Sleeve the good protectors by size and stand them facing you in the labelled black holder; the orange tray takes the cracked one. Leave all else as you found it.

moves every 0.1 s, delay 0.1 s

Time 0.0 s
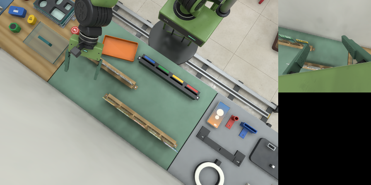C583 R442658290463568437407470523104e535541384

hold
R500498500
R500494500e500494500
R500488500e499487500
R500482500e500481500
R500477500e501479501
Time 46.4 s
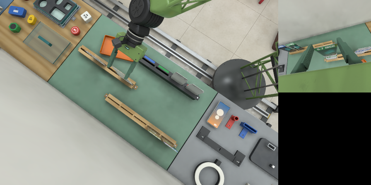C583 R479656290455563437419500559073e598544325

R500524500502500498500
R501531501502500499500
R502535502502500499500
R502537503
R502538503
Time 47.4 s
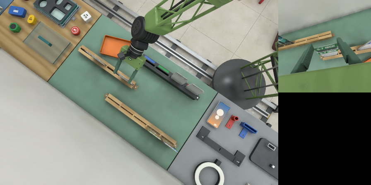C583 R480687292456566439419500559073e585560326

hold
hold
hold
R500500500500500500517
hold
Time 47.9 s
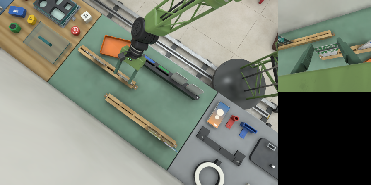C583 R480689292456566439419500559073e584561326

hold
hold
hold
R500504500
R501510501
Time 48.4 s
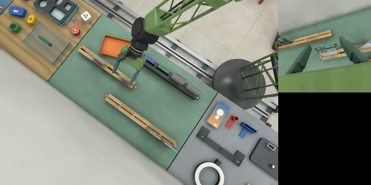C583 R480689292456566439419500559090e584561326

R501515501
R501515501
R500512501500500501500
R500508501
hold
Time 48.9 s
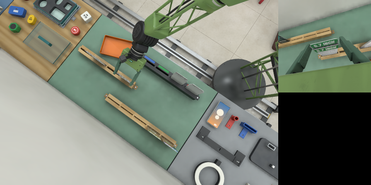C583 R480696292456566439419500559090e581564327

R500501500
R500500500500500500484
hold
hold
hold
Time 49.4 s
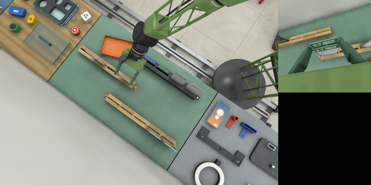C583 R480697292456566439419500559081e581565327

hold
hold
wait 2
R500493499
R500483499
R500471500
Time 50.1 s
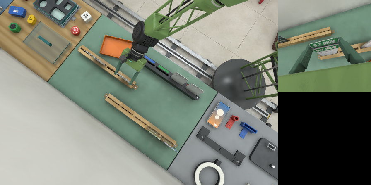C583 R480696292456566439419500559080e581564327

R502466503
R509471512
R519482521
R533492520499499500500
R547497511498499501500
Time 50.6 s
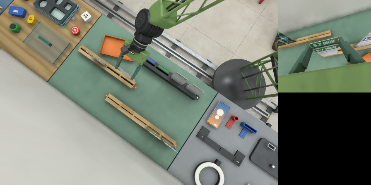C583 R484681297455566439419500559080e590554330

R554499502497500502500
R557499497497500502500
R557500496497499501500
R556499499497499501500
R548501508498499501500
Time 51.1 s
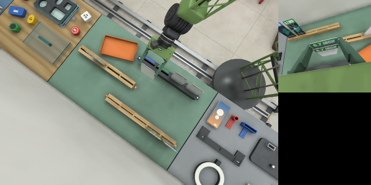C583 R513680299453561436419499559080e601542333

R538501516498500501500
R526507519
R516512518
R508513511
R503510504
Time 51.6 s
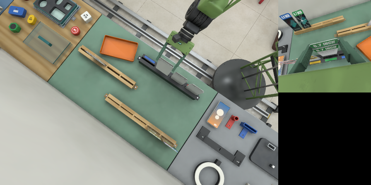C583 R532683307452558434419500559080e605539340

R500506500
hold
hold
R500503500
R500507500
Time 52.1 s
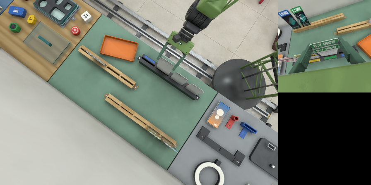C583 R532685308452558434419500559080e603541342

R500511500
R500512500
R499516500
R500518500
R500515500
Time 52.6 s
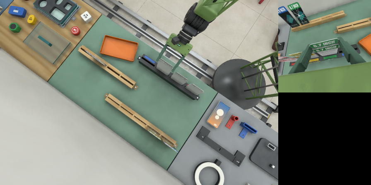C583 R532692308452558434419500559080e599545342

R500510500
R500505500
R500502500500499500510
R500501500500499500508
hold
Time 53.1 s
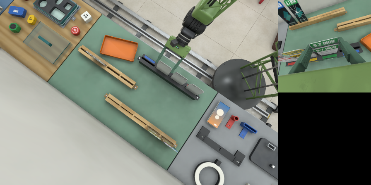C583 R532696308453558434419500558081e596549343

hold
hold
hold
hold
hold
R500492500
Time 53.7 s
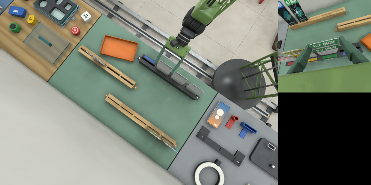C583 R532696308453558434419500558088e595549343

R500482500
R500470500
R500464497500500500494
R502468484501500500500
R503478469502500499500
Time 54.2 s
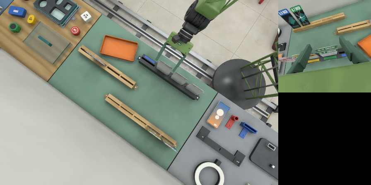C583 R532685307453558434419500558085e604540341

R503490453502500498500
R504497444502500498500
R504501440503500498500
R505501440503500498500
R506501440502500498500
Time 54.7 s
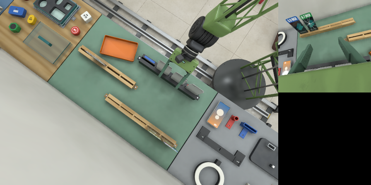C583 R534679282455562436419500558082e609533321

R505502440502500498500
R505503440503500499500
R505502440503500499500
R505503440
R504504441501500499500
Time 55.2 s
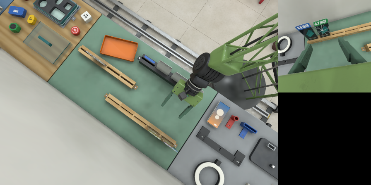C583 R537680248457567440419500558082e612533296

R504505445
R504505449
R503505459500500500500
R503504468
R502502479
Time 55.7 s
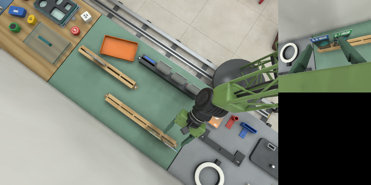C583 R539683220457568441419500558082e614536276

R501501487
R500501494
hold
hold
R498503497
